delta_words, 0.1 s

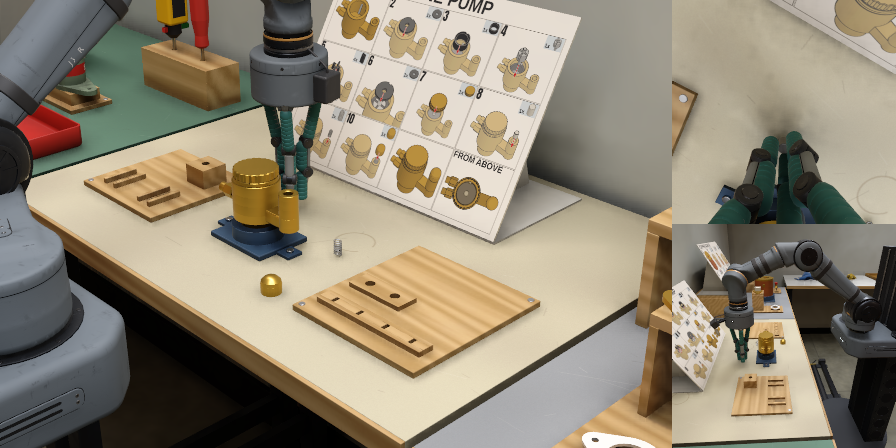R -64 608 1326, 0 100 0, 91 0 40, 10. Camera 633, 0 44 90, 100 1 0

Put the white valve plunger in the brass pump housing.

R right 0 tipaway 0 close 3
